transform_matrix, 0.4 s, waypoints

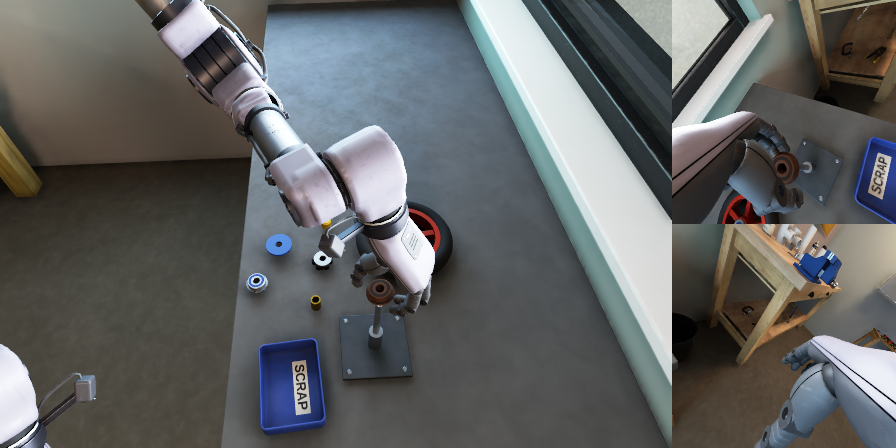R 618 68 81, 0 0 -100, 100 0 0, 96, tips 15 -12 123, 26 105 124, 5 106 125, -16 106 122, -40 102 103. L 499 509 180, -23 -23 -94, -66 -67 33, 49, tips 15 -15 125, 23 -79 125, 5 -78 125, -11 -40 66, -27 -38 59. Base. Camera 789 349 735, -60 20 -77, 34 94 -1
right matrix: 0.000 1.000 0.000 0.618 1.000 0.000 0.000 0.068 0.000 0.000 -1.000 0.081; gripper: 0.096; thumb: 0.015 -0.012 0.123; index: 0.026 0.105 0.124; middle: 0.005 0.106 0.125; ring: -0.016 0.106 0.122; little: -0.040 0.102 0.103
left matrix: 0.714 -0.661 -0.233 0.499 -0.700 -0.675 -0.232 0.509 -0.004 0.329 -0.944 0.180; gripper: 0.049; thumb: 0.015 -0.015 0.125; index: 0.023 -0.079 0.125; middle: 0.005 -0.078 0.125; ring: -0.011 -0.040 0.066; little: -0.027 -0.038 0.059
base: 0.000 0.000 0.000

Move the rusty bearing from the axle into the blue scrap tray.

right matrix: 0.000 1.000 0.000 0.619 1.000 0.000 0.000 0.068 0.000 0.000 -1.000 0.081
left matrix: 0.714 -0.658 -0.240 0.499 -0.700 -0.674 -0.234 0.508 -0.008 0.335 -0.942 0.184; middle: 0.005 -0.079 0.125; little: -0.027 -0.038 0.060
